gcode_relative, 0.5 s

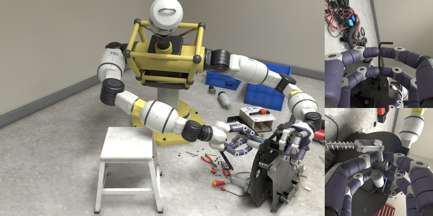R 600 532 347, -37 88 -29, -34 17 93, 12, tips 30 -15 234, 29 23 235, -29 28 234, -29 -31 234. L 748 696 387, 83 -54 -13, 2 -20 98, 0, tips 29 12 210, 29 -11 210, -29 -9 209, -29 13 209. Camera 1892 289 1221, -86 -15 -49, -18 98 2

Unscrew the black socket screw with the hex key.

T1 G91 G1 X0.0 Y-0.1 Z0.0 A0.0 B0.0 C0.0 S0.3
T2 G91 G1 X-6.9 Y0.0 Z0.4 A11.9 B16.5 C4.8 S0.0
T2 M100 (thumb) -0.4 -1.6 -0.5
T2 M100 (index) 0.0 3.0 -1.6
T2 M100 (middle) 0.0 3.8 -2.4
T2 M100 (ring) 0.0 -3.4 -2.0
